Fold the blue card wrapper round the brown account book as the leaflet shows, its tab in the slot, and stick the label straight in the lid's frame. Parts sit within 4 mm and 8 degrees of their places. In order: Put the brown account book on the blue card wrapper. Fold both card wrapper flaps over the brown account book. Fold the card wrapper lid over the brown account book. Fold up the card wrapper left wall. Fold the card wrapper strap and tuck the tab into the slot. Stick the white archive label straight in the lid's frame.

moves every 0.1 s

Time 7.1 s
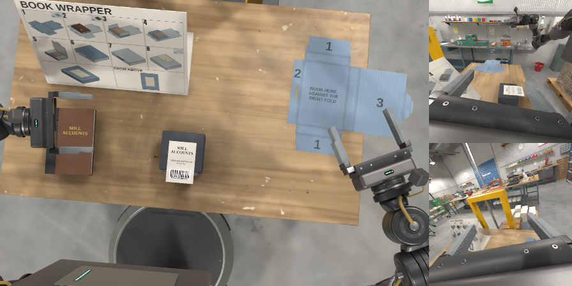C585 R570711281467513593594509532110e603751182 L429746282599513500497521402110e320759238

R500500500500500500460 L500500500500500500460
R496504506499500500460 L498501501498499500460
R490511515497499500460 L495504501496497501460
R483519527496499501460 L491507502493495502460
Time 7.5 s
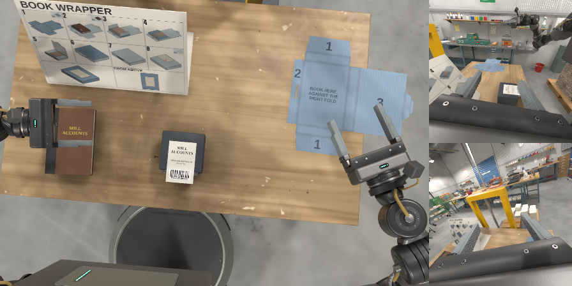C585 R567714285466515593594510533084e603750183 L428747283599514502499517401072e320759237

R478524536494498501460 L488509503490494503460
R474528540493498501460 L486510504489493503460
R472529540493498501460e498496534 L485511504489492503460
R467530534493498501460e491507540 L485511504489492503464
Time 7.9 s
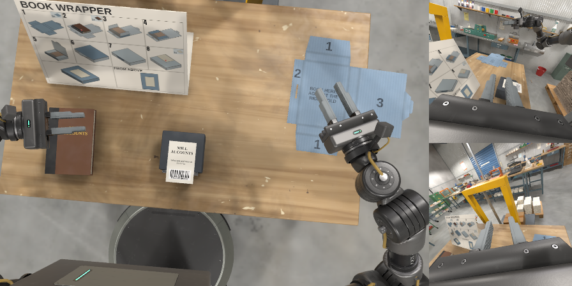C585 R556726301463524590593514534027e604747193 L422751284598519509509502400014e316757232

R460529528493498501466 L485510504489492503500
R455529522494498501500 L485511505489493503500
R453529520494498501500 L485511504490493503500
R452529517493498501500 L485510504490493503500
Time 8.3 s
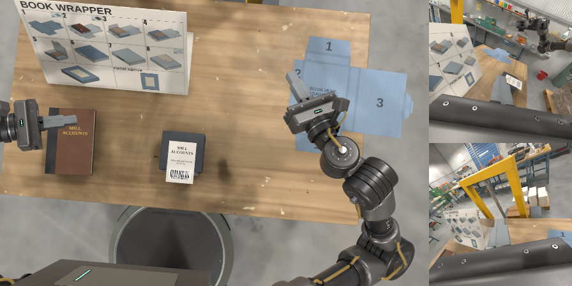C585 R538738311460531586592519535000e597753210 L416756286595525516520487403000e312755228

R452528515493498501500 L485510504490493503500
R451528510493498501500 L484511503489493503500
R450527506493498501500 L483510502489493504500
R449526502494498501500 L482510501489493504500
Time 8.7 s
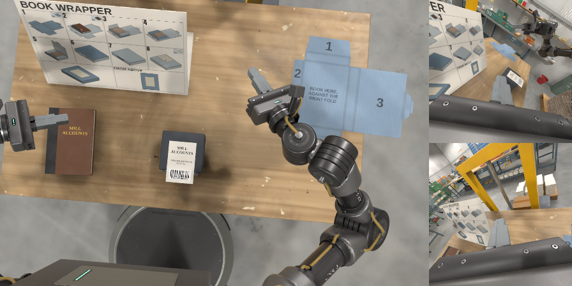C585 R517750315457539581590524536000e586759224 L409760287592533521530473409000e308751224

R449526500494498501500 L481510500490493503500
R449527498493498501500e466517525 L481511500490492503500
R449526495493498501500 L481510499489492503500
R449526491493498501500 L480511497489493503500
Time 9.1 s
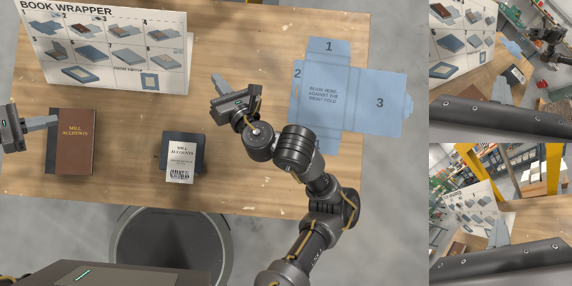C585 R496761313454546576589529536000e572766235 L401764287588540525541461418000e304747219

R450524487493498501500 L479512496489493503500
R449524484493498501500e475502519 L478512495489492503500
R450524483493498501500e475501518 L478512494489492503500
R451523481493498501500e472503517 L479514493489493504500
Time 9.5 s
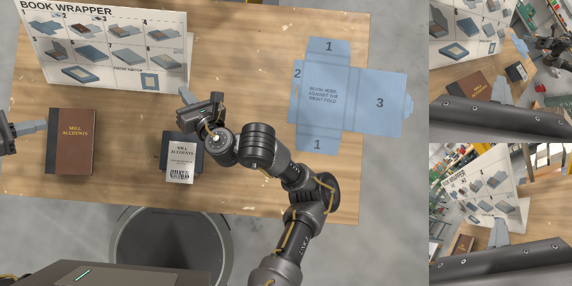C585 R475771307452553570587534535000e560768242 L392770285583548528552451430000e300740214

R452521477493498501500e474499518 L480516492489493504500
R453520474493498501500e478491521 L480516491489493503500
R454520471492498501500e475492522 L480517489489492503500
R454520470492497501500e471492521 L480519489488492504500
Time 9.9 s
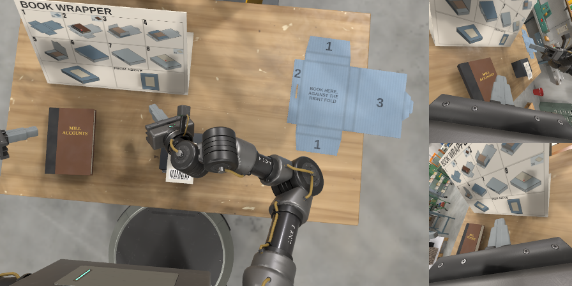C585 R455779295449559563586539534000e549767250 L384777281578556528561443445000e297733209

R454520470492497501500e468495518 L480520490489492504500
R454521473493498501500e463503511 L480523493489493503500
R453522475493498501500 L481526496489493503500
R453522475493498501500 L481527498488492503500
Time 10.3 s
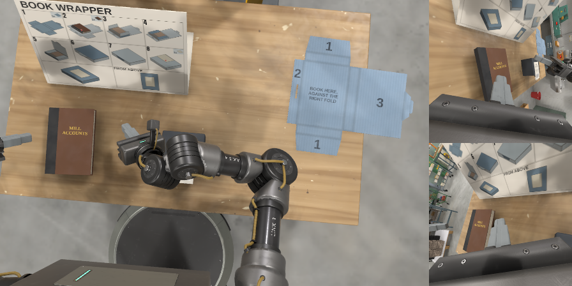C585 R436788284446564555584543532000e534768254 L376787278572564526569438461000e295729206

R455521477493498501500 L482527499489492503500
R463517481494498501500 L485522498491494503500
R472513485495498501500 L490516498494496503500
R484507491 L494509500496497502500
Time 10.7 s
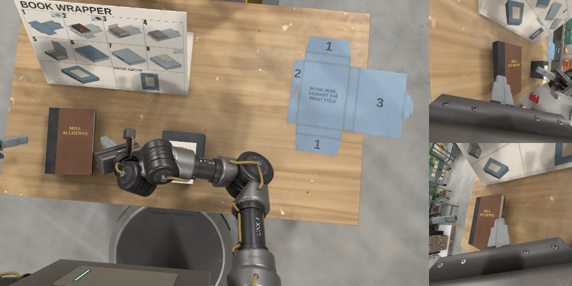C585 R422795277444567549583546531000e521773252 L370795278568569524573437474000e296731206

hold
L500500500
hold
hold
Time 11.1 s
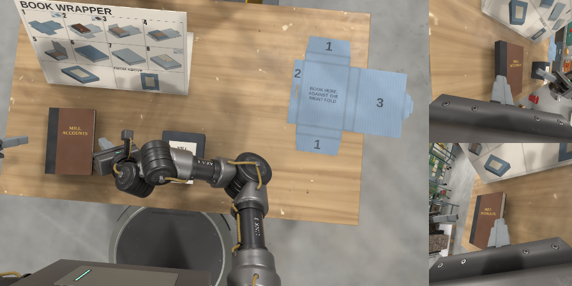C585 R421795277444567548583547531000e519773252 L370795278567570524574437476000e296732207

R499502500 L501502500
R495512501 L505512501
R492523501 L509523502
R488530502 L514530502
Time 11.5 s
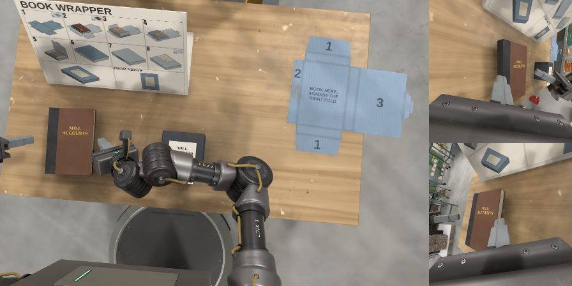C585 R419802277444568548583546531000e520776250 L372802278568570524574437475000e297737207

R486530503 L516530501500501500500
R486521502 L516520501
R487508500 L514509500
R492501499 L508502499
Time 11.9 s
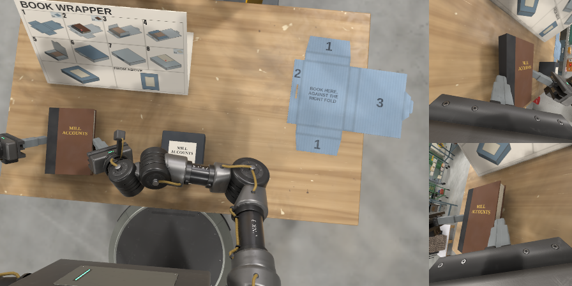C585 R413809278445568549583546531000e519777249 L378809279568570524574437475000e301747209

R497500500
R497500500500500501500 L503500499
hold
hold
hold
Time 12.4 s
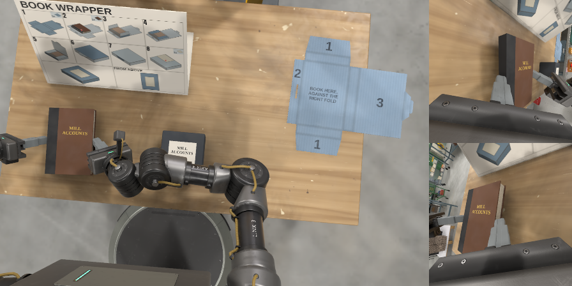C585 R413809278445567549583546530000e519777249 L378809279567570524574438475000e301747209

R498490500 L503491499
R498479500 L504480499500500499500
R498467502500498501500 L505468500500498499500
R501461504500495501500 L507461500500496499500
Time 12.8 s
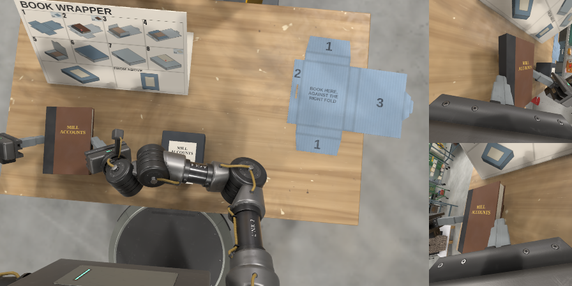C585 R413802278444568548583546531000e517777249 L378802279567570524575438476000e300743209

R508457510500493501500 L514458503500494499500
R515459518500492501500 L521459508501493499500
R523467525500491501500 L529467514501492499500
R529476529500491501500e535469521 L536476518500492499500
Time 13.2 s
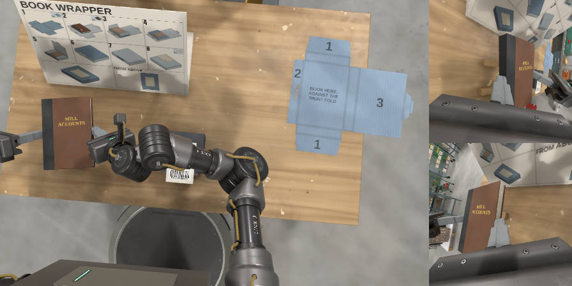C585 R420787285439567542579546540000e518768256 L384787282563571532577438484000e300740214

R531485529500492501500e540474515 L538485520500493498500
R528490527500493501500e534483507 L535490519500494498500
R522494520500494501500e524492501 L528495514500495499500
R514496513500495501500e515496499 L520496510501497499500
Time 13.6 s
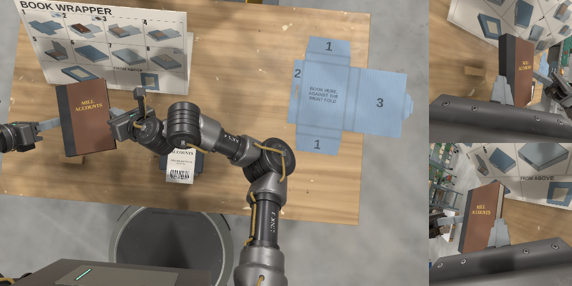C585 R432783296436568536575546547000e532760260 L397783289560571537578438492000e309750227

R506498506 L512498505501498499500
R500498501
hold
hold
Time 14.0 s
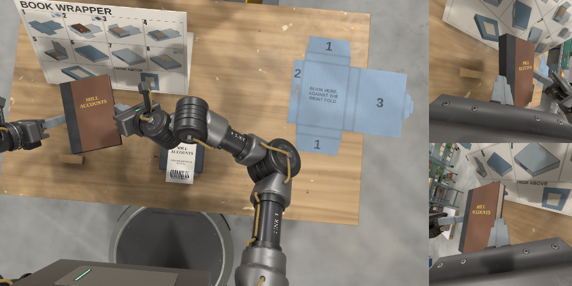C585 R434783298435568535574546548000e534760260 L399783290560570539578438493000e311752230

hold
B499500498
B498500495
B497500491
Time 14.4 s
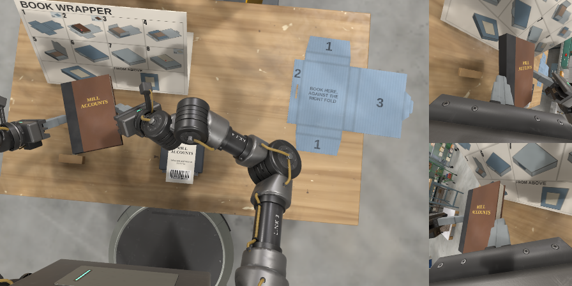C585 R435783298435568535575546548000e535760259 L400783290560570538578438492000e311752230

B496500489
B495500487
B494500486
B494500484
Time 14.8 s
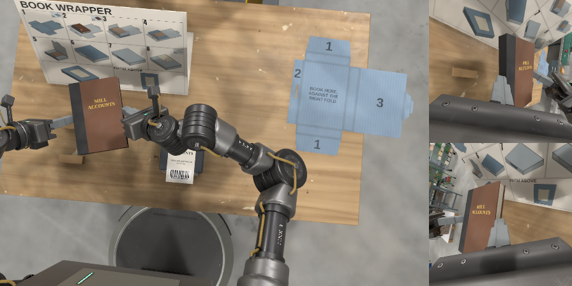C585 R440783296437568538576546545000e538760254 L405783290561570536578438489000e313752233

B494500483
B493500483
B493500483
B493500483
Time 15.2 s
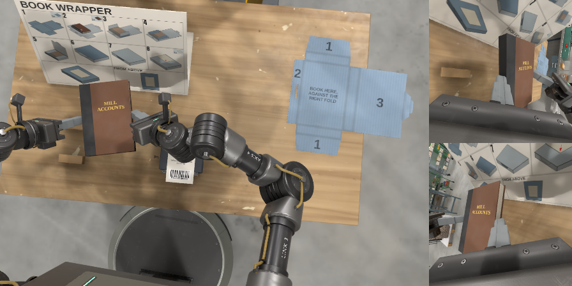C585 R446783293439568541579546541000e542760247 L411783289563570533577438485000e316752237

B494500484
B495500486
B495500487
B496500489
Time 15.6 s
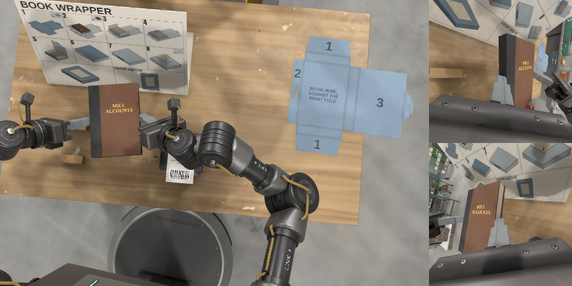C585 R451783291441568543580546537000e545760240 L416783289564570530576438482000e319752240

B497500492
B498500495
hold
L502498500 B499500499
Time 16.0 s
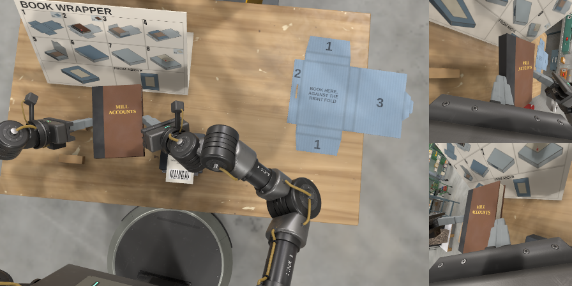C585 R453783290441568544581546536000e546760238 L417783288565570529576438481000e321752242

B499500497
B498500494
B497500492
B495500489
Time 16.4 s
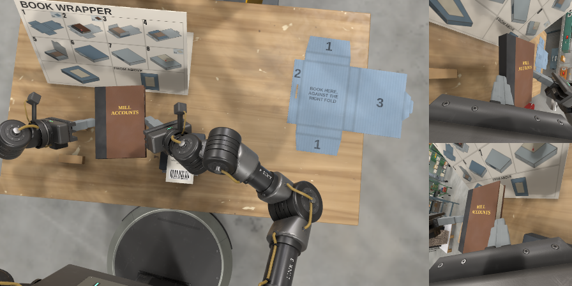C585 R455783289442568545581546535000e547760235 L419783288565570528576438480000e321751243

B495500487
B494500485
B494500484
B493500483
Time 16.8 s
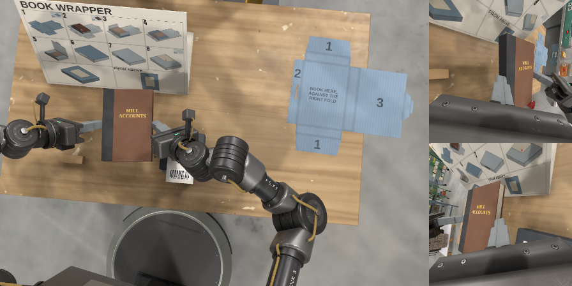C585 R460783286444568548583546531000e549760229 L424783287567570525575438476000e324751246

B493500483
B493500483
B494500484
B494500484
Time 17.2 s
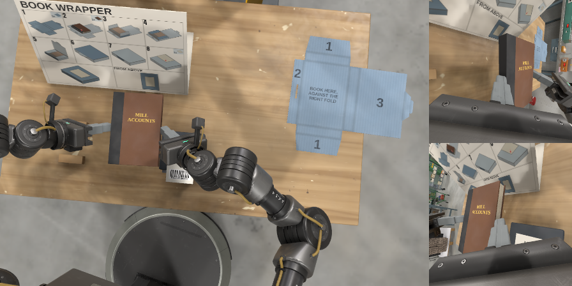C585 R465783283446568551584546527000e552760221 L430783285568570522573438473000e328751249

B495500486
B495500488
B496500490
B497500492
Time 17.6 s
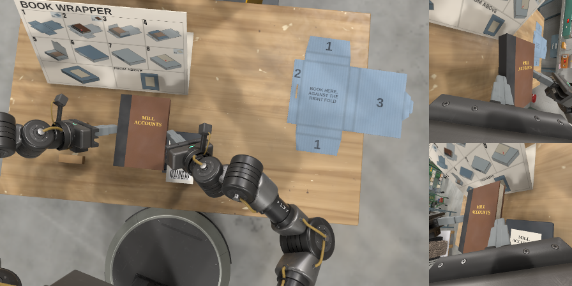C585 R469783280448568552585546524000e554760215 L434783284568570519572438470000e331751251

B498500495
hold
B499500499
B499500497
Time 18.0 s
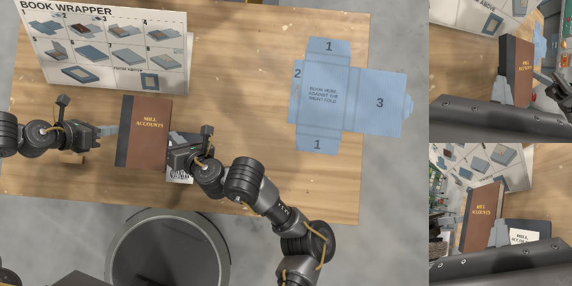C585 R470783280449568553585546524000e554760214 L435783283569570519572438470000e332751252

B498500494
B497500491
B495500488
B495500486
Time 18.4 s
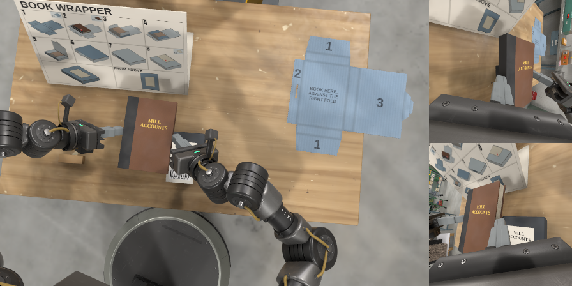C585 R473783278450568554586546521000e555760210 L438783282569570517571438468000e334751254

B494500485
B494500484
B493500483
B493500483
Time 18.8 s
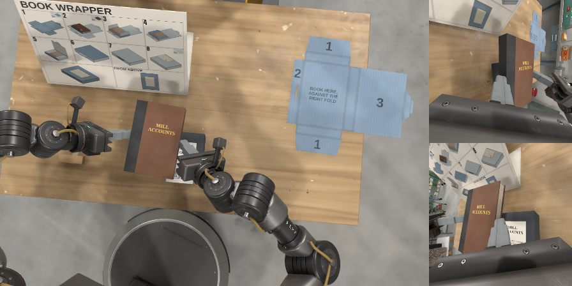C585 R478783274453568557587546517000e557760202 L443783280570570513570438464000e338751256

B493500483
B494500483
B494500484
B495500487
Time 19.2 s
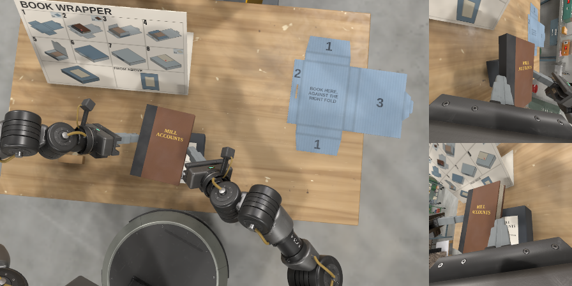C585 R483783270456568559588546513000e558760194 L448783278570570510568438461000e342751259

B495500489
B496500491
B497500493
hold
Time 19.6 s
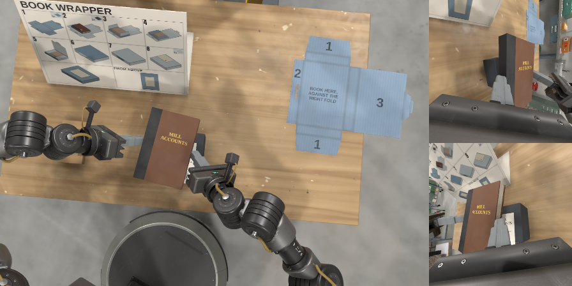C585 R485783267457568560588546511000e559760190 L451783276571570508567438459000e344751260

B500500498
B499500497
B497500493
B495500489
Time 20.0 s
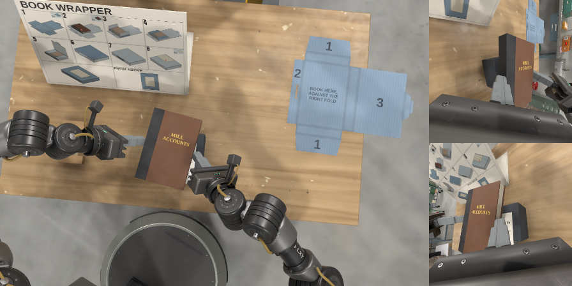C585 R487783266458568560588546509000e559760188 L452783276571570507566438458000e345751261

B495500486
B494500484
B494500485
B495500487
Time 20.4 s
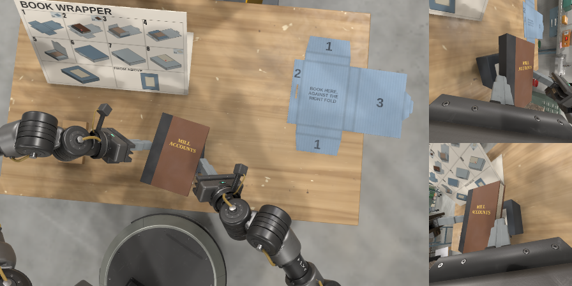C585 R491783262461568562588546506000e559760181 L457783273571570504564438456000e349751263

B496500490
B498500494
hold
B500500498
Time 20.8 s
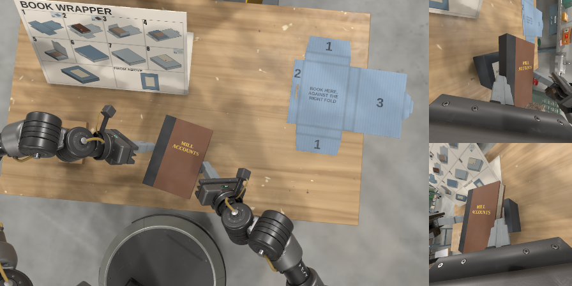C585 R492783261462568563588546504000e560760177 L458783272571570503564438454000e351751264

B500500496
B500500493
B500500490
B500500487
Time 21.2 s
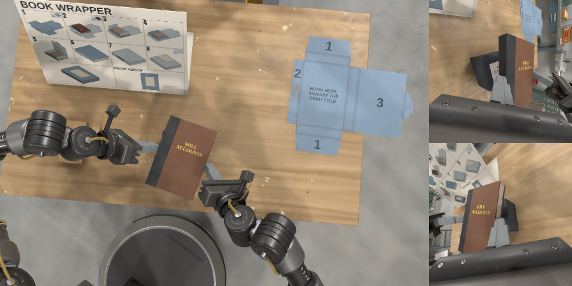C585 R495783259463568564589546502000e560760175 L461783271571570501563438453000e354751266

B500500485
B500500484
B500500483
B500500483
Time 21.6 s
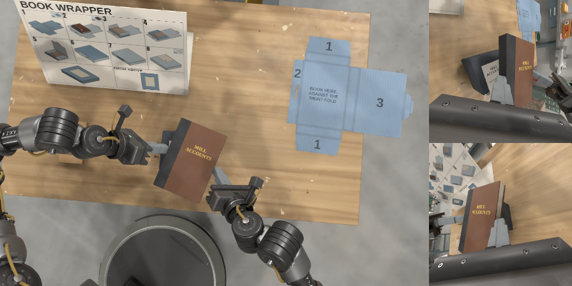C585 R500783257466568565589546498000e562760170 L468783270571570498560438450000e359751270

B500500483
B500500484
B500500484
B500500486
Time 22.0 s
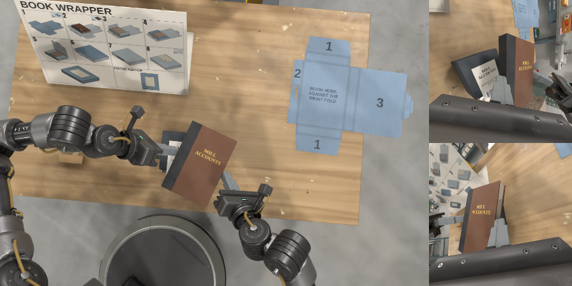C585 R506783254469568567588546494000e563760164 L474783269571570495558438447000e366751273

B500500487
B500500489
B500500491
B500500495
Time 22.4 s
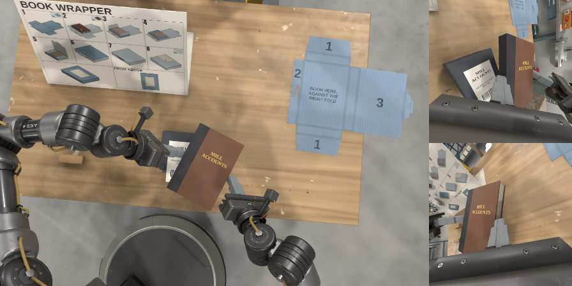C585 R509783252471568568588546491000e564760160 L478783268571570493556438446000e370751276

B500500497
hold
B500500497
B500500495
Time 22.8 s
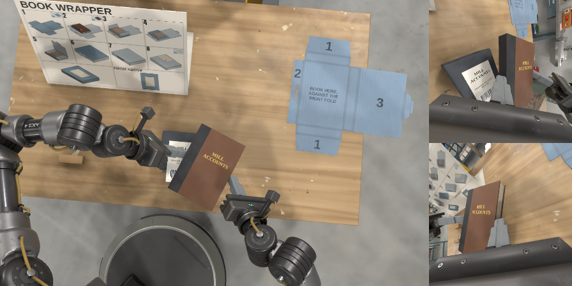C585 R510783251472568568588546490000e564760159 L479783268571570492556438445000e371751276

B500500492
B500500489
B500500487
B500500486
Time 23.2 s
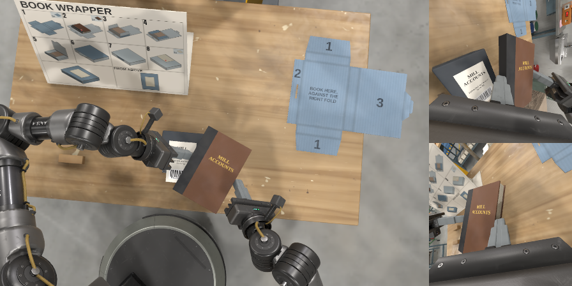C585 R514783249474568569588546487000e564760155 L483783266570570490554438443000e376751278

B500500485
B500500483
B500500482
B500500483
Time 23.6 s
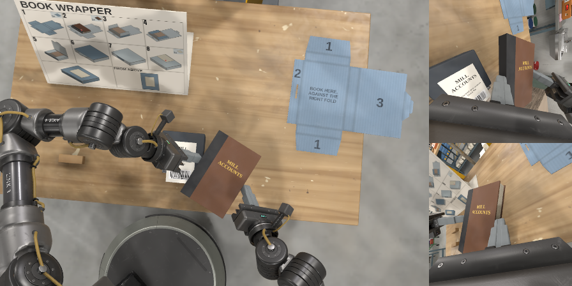C585 R519783245478568570587546483000e565760149 L489783264570570486551438441000e382751281

B500500484
B500500485
B500500485
B500500488
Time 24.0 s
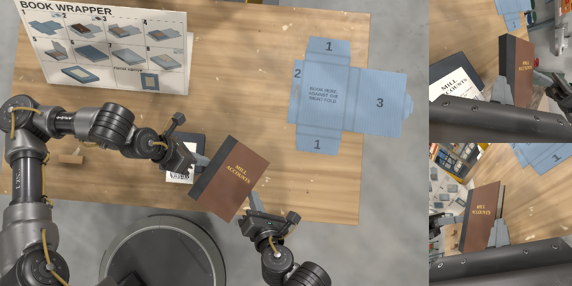C585 R524783241481568571586546479000e565760143 L495783262569570483548438438000e389751284

B500500490
B500500492
B500500494
hold
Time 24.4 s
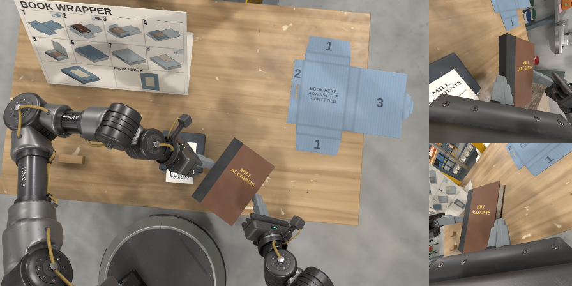C585 R526783240482568571586546477000e565760140 L497783260569570482547438437000e392751285

B500500499
B500500497
B500500494
B500500492
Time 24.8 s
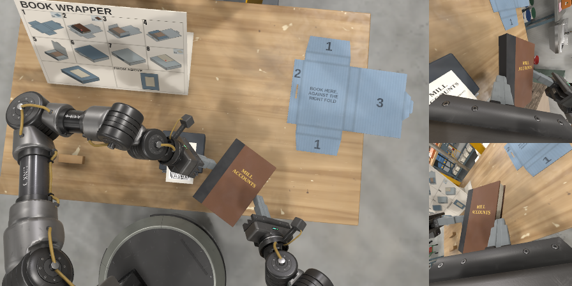C585 R527783239483568572585546476000e565760139 L498783260568570481546438437000e394751286

B500500489
B500500487
B500500485
B500500484
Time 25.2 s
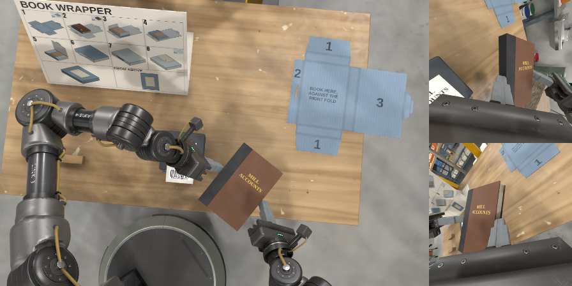C585 R531783235486568572584546473000e565760134 L503783258568570478544438435000e399751287

B500500483
B500500483
B500500483
B500500483
